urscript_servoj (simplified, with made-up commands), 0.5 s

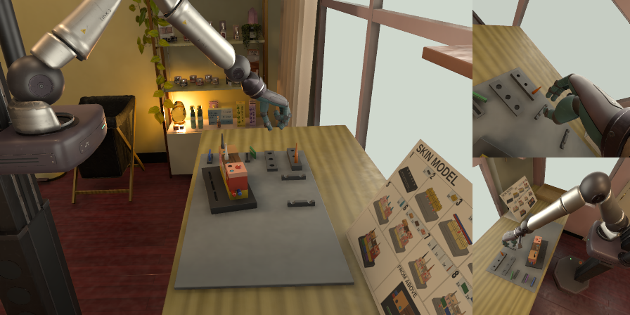R joints -36 52 -13 86 31 3 -18, 632 287 185, 6 2 -100, 94 32 6, 21, tips 15 29 124, 23 65 125, 6 65 126, -10 40 66, -21 39 60. Torso joints 857. Base. Camera 516 -834 615, -1 90 -43, 100 -1 -4
servoj([-0.6207, 0.9061, -0.2202, 1.5022, 0.5474, 0.0518, -0.3194])
rq_move(200)
set_thumb([0.015, 0.029, 0.124])
set_index([0.023, 0.065, 0.125])
set_middle([0.006, 0.065, 0.126])
set_ring([-0.010, 0.040, 0.066])
set_little([-0.021, 0.039, 0.060])
set_torso([0.857])
set_base([0.000, 0.000, 0.0000])

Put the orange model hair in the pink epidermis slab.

servoj([-0.4443, 1.1841, -0.0331, 1.0733, 0.4341, 0.1890, -0.4695])
set_index([0.024, 0.065, 0.125])
set_middle([0.006, 0.065, 0.125])
set_base([0.000, 0.000, -0.0001])
